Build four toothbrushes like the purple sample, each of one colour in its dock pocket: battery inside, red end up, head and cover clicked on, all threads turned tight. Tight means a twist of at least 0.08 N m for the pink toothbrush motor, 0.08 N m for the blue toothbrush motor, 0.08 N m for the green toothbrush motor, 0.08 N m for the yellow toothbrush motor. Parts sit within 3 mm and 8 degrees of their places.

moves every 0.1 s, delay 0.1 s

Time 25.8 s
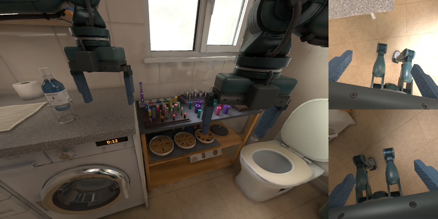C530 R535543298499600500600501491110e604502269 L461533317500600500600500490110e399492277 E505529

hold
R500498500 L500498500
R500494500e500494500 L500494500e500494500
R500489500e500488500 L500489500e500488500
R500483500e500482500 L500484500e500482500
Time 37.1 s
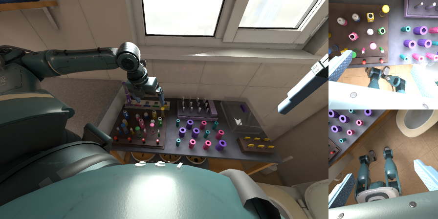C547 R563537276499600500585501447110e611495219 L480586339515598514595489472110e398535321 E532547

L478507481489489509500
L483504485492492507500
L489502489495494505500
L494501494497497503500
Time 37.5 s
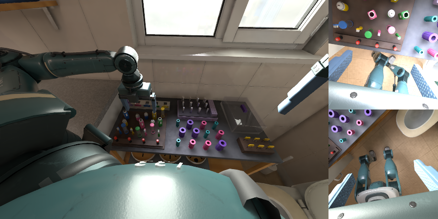C547 R563537276499600500585501447110e611495219 L471588331502600502599498488110e396536319 E532547

hold
L499500500
L500500500
hold
L500503502500499500460
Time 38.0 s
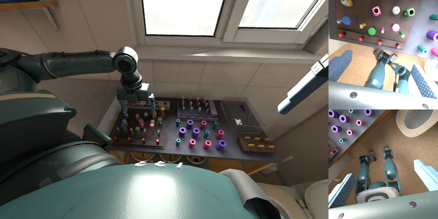C547 R563537276499600500585501447110e611495219 L470589330500600500599500490110e396536319 E532547

L497514508500493500460
L493527516500486500460
L490538522500480500460
L489544525500477500460
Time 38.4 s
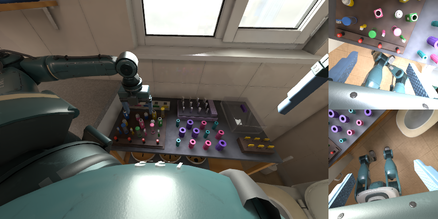C547 R563537276499600500585501447110e611495219 L468596334500600500600500504082e395538318 E532547

L489545526501477500460
L490542524501478500468
L492535520501482500500
L494526515500487500500
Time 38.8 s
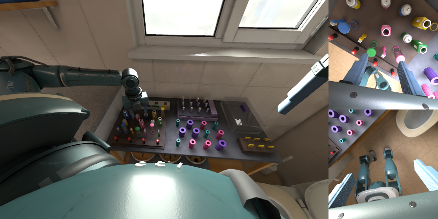C547 R563537276499600501585501447110e611495219 L465613344500600500594500533051e396540319 E532547

L497514508500492500500
L499504502
hold
hold
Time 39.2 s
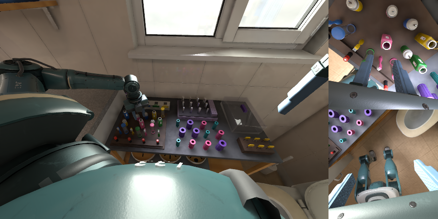C547 R563537276499600500585501447110e611495219 L463620348500600500589500545037e397542321 E532547

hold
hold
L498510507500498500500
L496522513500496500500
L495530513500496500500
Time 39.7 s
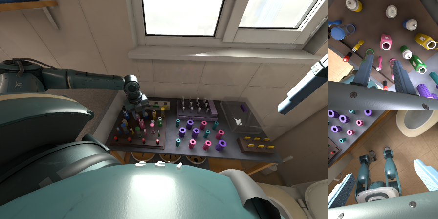C547 R563537276499600501585501447110e611495219 L463621349500600500589500546037e398542321 E532547

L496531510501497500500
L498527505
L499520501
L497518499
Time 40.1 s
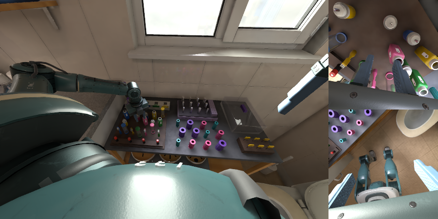C547 R563537276499600501585501447110e611495219 L462632354501600502586498550037e401545324 E532547

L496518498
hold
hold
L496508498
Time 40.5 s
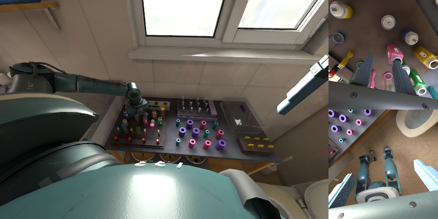C547 R563537276499600501585501447110e611495220 L462632355503600503586496550036e400545324 E532547

L496497498
L497486498
L499476499
L500476499
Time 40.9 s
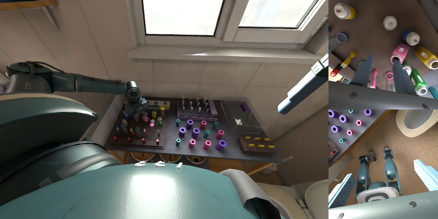C547 R563537276499600500585501447110e611495218 L462628353501600501586499550037e399543322 E532547

L500483500
L500491500
L500497500
hold
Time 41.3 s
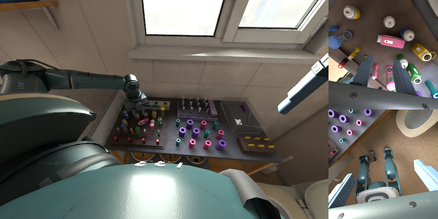C547 R563537276499600500585501447110e611495219 L461622353500600501587500550037e398542321 E532547

hold
L487503507500497500500
L474506515500495500500
L464508522500493500500
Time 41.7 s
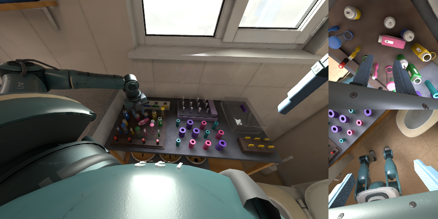C547 R563537276499600500585501447110e611495219 L460623354500600501586500551037e397542320 E532547

L459509525500492500500
L458509525500491500500
L460508524500492500500
L468507519500494500500
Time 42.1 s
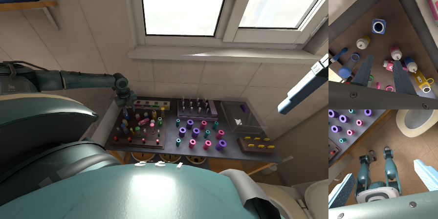C547 R563537276499600500585501447110e611495219 L443626364500600500579500561037e393542316 E532547

L476505514500495500500
L487503507
L495501502
hold
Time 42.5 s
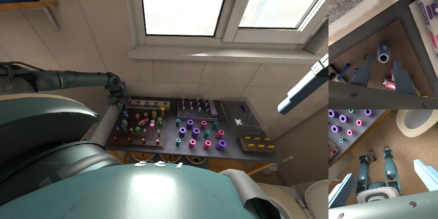C547 R563537276499600500585501447110e611495219 L433629370501600500575500567037e393542316 E532547

hold
L501514500500501501500
L502526500500502501500
L501528500e509505510
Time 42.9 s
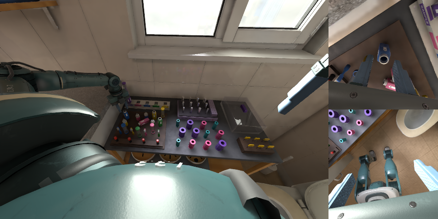C547 R563537276499600501585501447110e611495219 L433631371500600500575500566037e393543316 E532547

L500522501501501500500e507503507
L500512501e504501504
L500505499
hold
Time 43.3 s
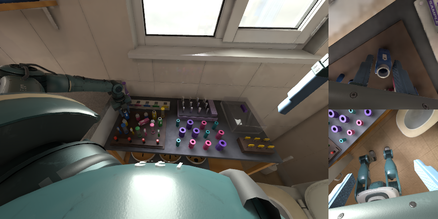C547 R563537276499600501585501447110e611495219 L433640371500600500576500565037e397544319 E532547

hold
L500500500500500500485
hold
hold
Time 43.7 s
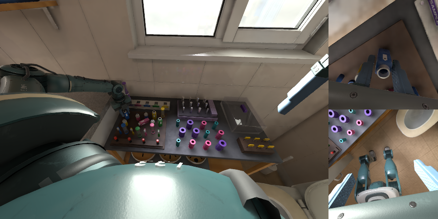C547 R563537276499600500585501447110e611495219 L433640371500600500576500565027e397544319 E532547

hold
L502493502500501500500
L505481505499503500500
L513478514499509500500
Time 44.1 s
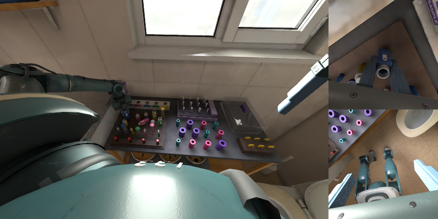C547 R563537276499600500585501447110e611495219 L434638371500600500577500564024e397544319 E532547

L524485526500517500500
L533493534500522500500
L535496537500523500500
L535495537500524500500
